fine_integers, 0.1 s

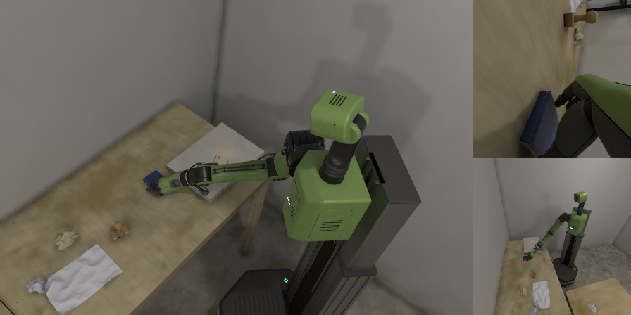R 505 -409 19, 39 -66 -64, 86 51 -1, 65, tips 15 -8 124, 15 101 125, 6 44 74, -10 40 66. Camera 498 703 1498, -16 -64 -75, -99 12 12
50479,-40856,1926,11389,20224,-5481,6525,1479,-781,12399,1452,10100,12515,643,4386,7405,-964,4029,6562

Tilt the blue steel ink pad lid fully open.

50446,-40860,1935,11397,20211,-5482,4632,1483,621,12405,1454,8853,12523,645,4349,7330,-962,4029,6572
